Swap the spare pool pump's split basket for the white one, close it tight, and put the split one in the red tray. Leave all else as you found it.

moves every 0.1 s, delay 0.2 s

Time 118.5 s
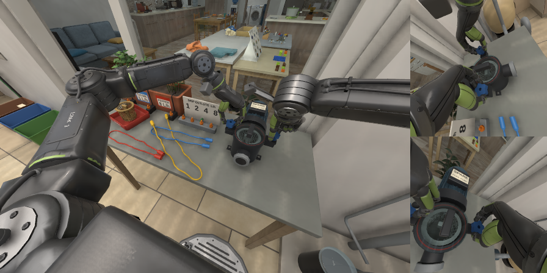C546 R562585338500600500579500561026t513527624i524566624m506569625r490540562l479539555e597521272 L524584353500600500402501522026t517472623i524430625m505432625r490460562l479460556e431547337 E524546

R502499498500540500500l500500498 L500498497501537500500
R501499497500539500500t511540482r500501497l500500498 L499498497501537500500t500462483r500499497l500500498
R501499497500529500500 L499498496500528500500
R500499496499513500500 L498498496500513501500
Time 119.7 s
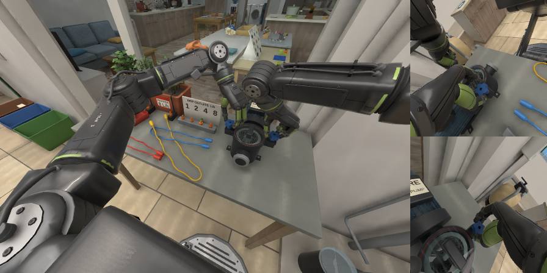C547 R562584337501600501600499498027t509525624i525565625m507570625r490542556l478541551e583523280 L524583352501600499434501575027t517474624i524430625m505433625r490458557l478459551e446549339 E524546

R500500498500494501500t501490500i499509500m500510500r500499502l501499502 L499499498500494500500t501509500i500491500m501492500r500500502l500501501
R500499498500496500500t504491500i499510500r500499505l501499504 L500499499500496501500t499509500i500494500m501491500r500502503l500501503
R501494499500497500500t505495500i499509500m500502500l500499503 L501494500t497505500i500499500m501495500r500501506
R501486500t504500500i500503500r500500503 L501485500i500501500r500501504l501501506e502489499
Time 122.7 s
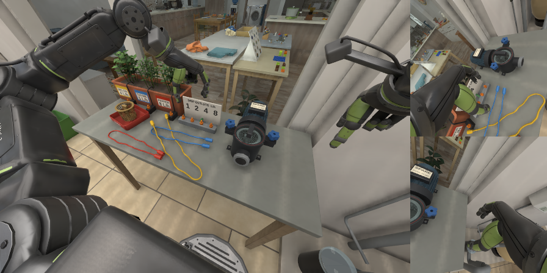C546 R581557311500600500574500567070t515504624i523589625m507589626r490540566l479539559e615512239 L490557353500600500410500457070t515496624i524411625m506411625r490460566l479461559e402538321 E524546

hold
hold
hold
hold
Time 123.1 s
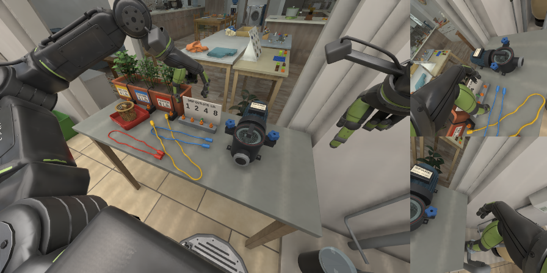C546 R581557311500600500574500567070t515504624i523589625m507589626r490540566l479539559e615512239 L490557353500600500410500457070t515496624i524411625m506411625r490460566l479461559e402538321 E524546

done
